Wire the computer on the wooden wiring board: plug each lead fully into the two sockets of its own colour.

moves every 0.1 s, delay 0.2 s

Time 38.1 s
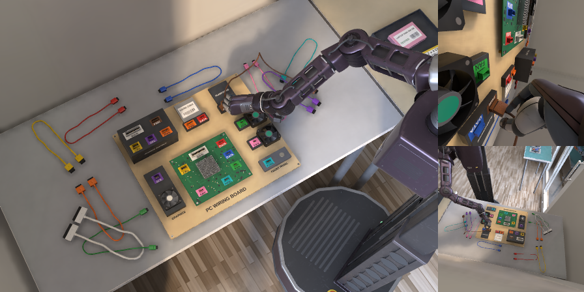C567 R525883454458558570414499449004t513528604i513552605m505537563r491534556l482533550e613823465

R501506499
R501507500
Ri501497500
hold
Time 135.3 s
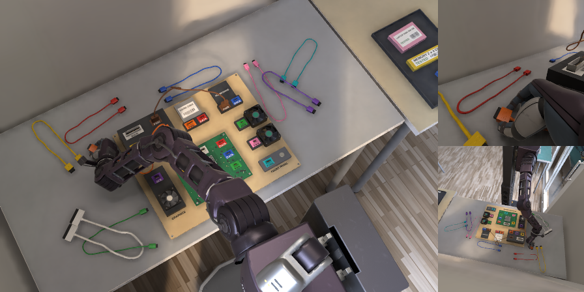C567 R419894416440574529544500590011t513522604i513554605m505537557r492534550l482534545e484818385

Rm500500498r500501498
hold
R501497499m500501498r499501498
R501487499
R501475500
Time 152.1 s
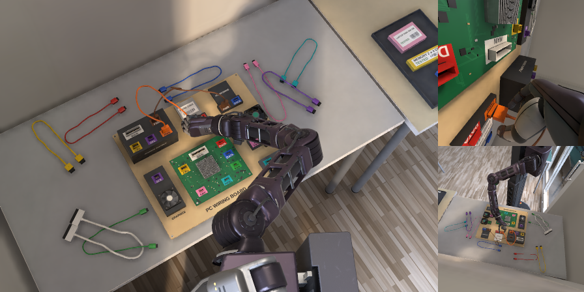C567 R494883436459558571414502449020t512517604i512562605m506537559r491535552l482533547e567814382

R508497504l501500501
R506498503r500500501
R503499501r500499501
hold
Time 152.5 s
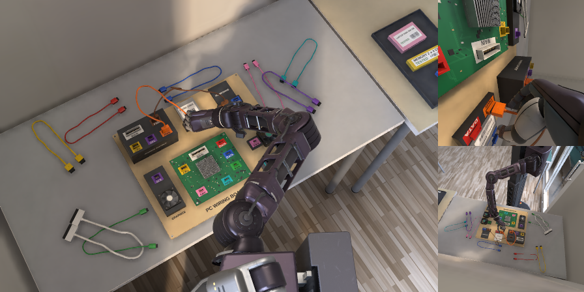C567 R496882437462567564414500449020t512517604i513562605m506536562r491535554l482533549e564804388

R499500499500500499500
hold
hold
hold
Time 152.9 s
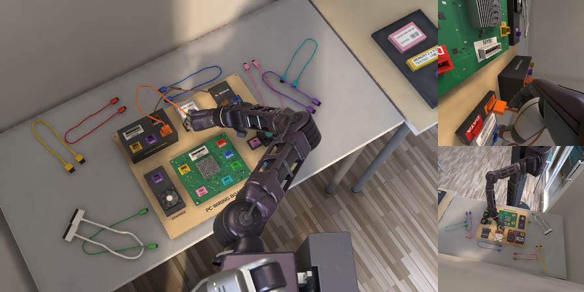C567 R497881438462567564414500449020t513517604i513562605m506536562r491534555l482533550e564803388

hold
hold
R498500499
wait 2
R499499499
hold
Rt500511500i500489500
hold
Rt500504500i500495500
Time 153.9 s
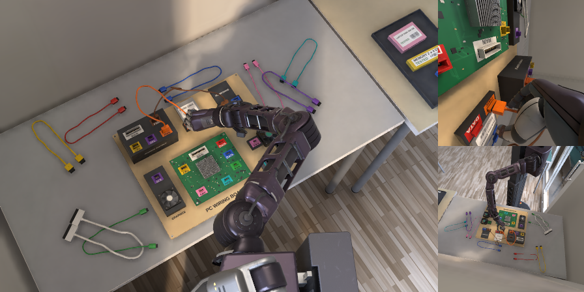C567 R496882438462567564414500449020t513517604i513562605m506536562r491534555l482533550e564803388

Rt501512497i502488497m500500499r500500499
Rt500502500i500497500m499500500r500500501
hold
Rt500506498i501491497r501500500
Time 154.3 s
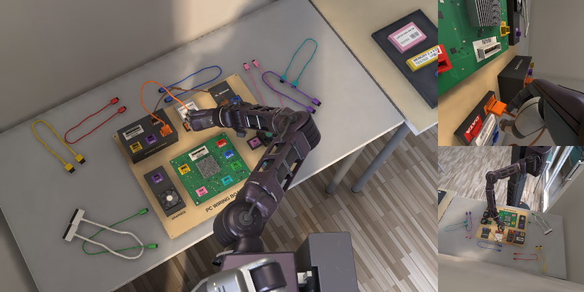C567 R496882438462567564414500449000t513530603i513550605m505536562r491534555l482533550e564803388

Rt503523490i505475488m500500498r500500497l500500498
Rt500504499i501493498m501500500r500500499l500499500
R500501500t501509497i502488495m501500498r500500498l500500498
R500503500t501508497i502489496m500500497r500500498l500500498
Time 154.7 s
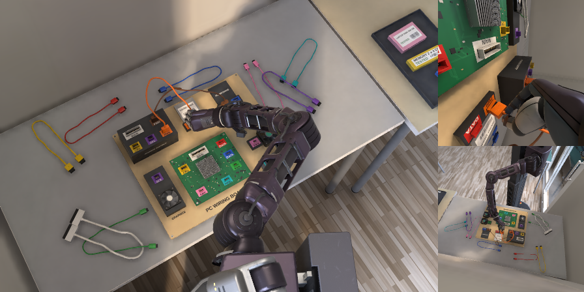C567 R496882437462567564414500449000t513534602i514547604m505536561r492534554l482533549e564803388

R500504500t501507498i502490497l501500498
R502506500t501504499i501492498m500500497r500500498l501501498
R503508501t501502499i501494498m500500497r500500498l501501498e501511496
R504510501t501501500i501495499r500500498e502514495
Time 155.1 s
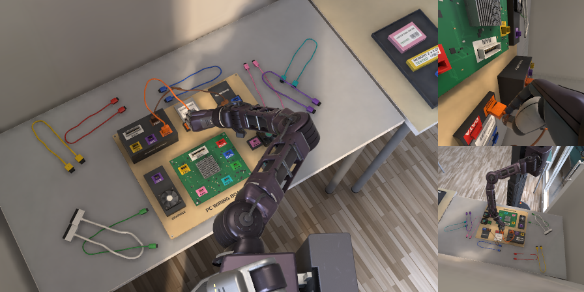C567 R496882437461567564414500448000t513534603i514547605m505536559r492534552l482533547e563804388

R504512502t500499500i500496499m500500498r500501498l500500499e501513495
R504512502t500498501i501497500
R504512502t500497501i501497499m500500501r500501500l500500501
Rt500495502i500502501m500500504r500499503l500499503
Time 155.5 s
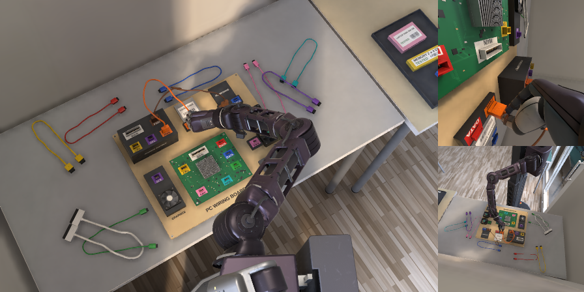C567 R496882437460566564414499448000t513533603i513549605m505537556r492535550l482534545e564808387

Ri500501500
hold
Rm500500502r500500502l500500501
R499502501500500500500m500500502l500500502
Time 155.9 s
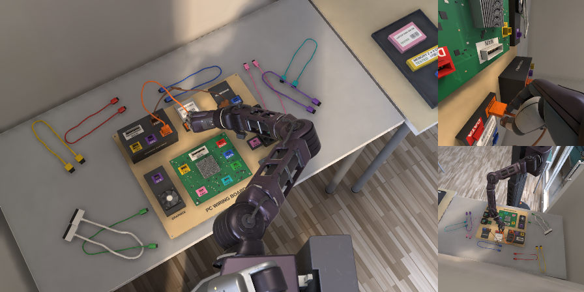C567 R496883437460566564414499448003t513529605i513552606m506536559r492534552l482533548e564808386

Rr500500502
R498502502i501496500m500500502
hold
hold
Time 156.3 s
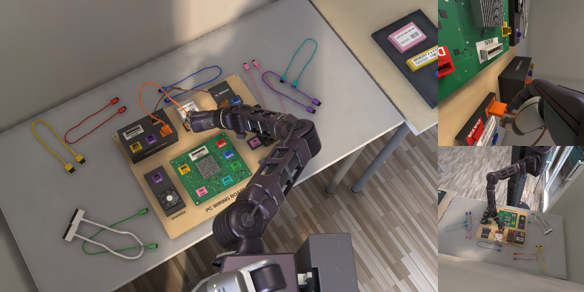C567 R496883437460566564415498448004t513528605i513553606m506536561r492534554l482533549e565808386

R499501500t499498500i500498499
R500499498t500492500i500506499
R503492494i500507499
R505482490i500508499
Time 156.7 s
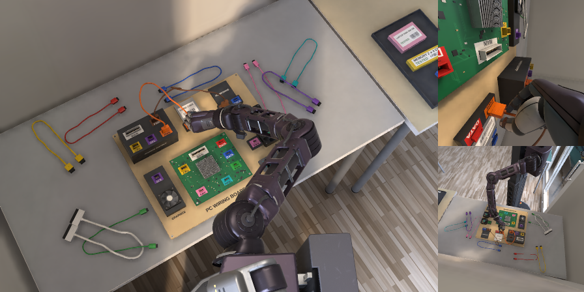C567 R496882437460566564415498448004t513527605i513552606m506536562r492534555l482533550e565808386

R504469489i500504500
R502463492i500501501
R500467496
R499477499
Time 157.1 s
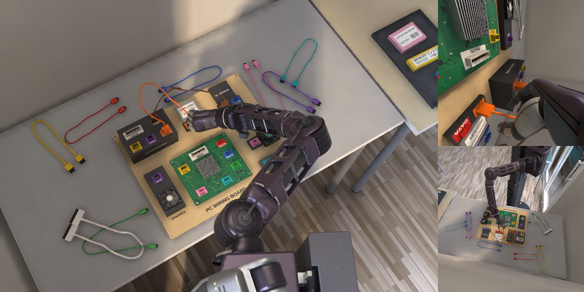C567 R498871433461566564414499449015t513521605i513560605m506536562r492534555l482533550e571798384

R499488500
hold
R499499499
hold
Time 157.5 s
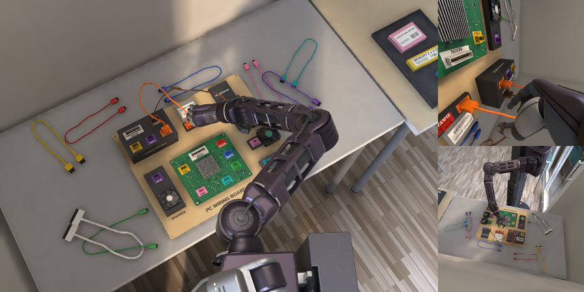C567 R498865433460566564414499448015t513520605i513559606m506536562r492534555l482533550e572793384

R499498499
R499487499
R499474499
R499460499
R498453499
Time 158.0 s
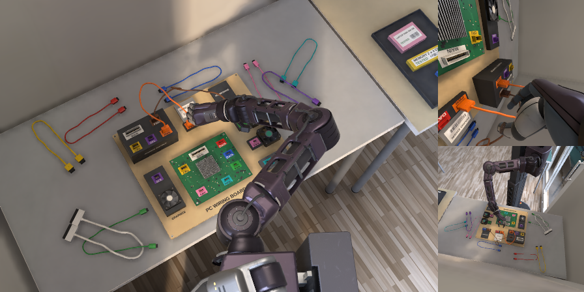C567 R498860434461566564414499448015t513520605i513559606m506536562r492534555l482533550e573788384

R498458499
R498471499
R498484499
hold
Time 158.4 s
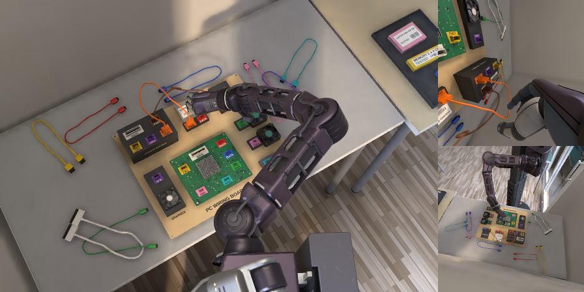C567 R498845433461566564414499448015t513520605i513559606m506536562r492534555l482533550e573776383

hold
hold
B499499504
B495497515
B489494531
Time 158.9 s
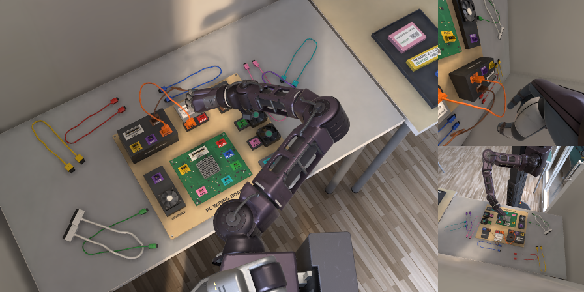C567 R497842433460566564414499448015t513520605i513559606m506536562r492534555l482533550e573773382

B483491547
B479488559
B476486566
B475485570
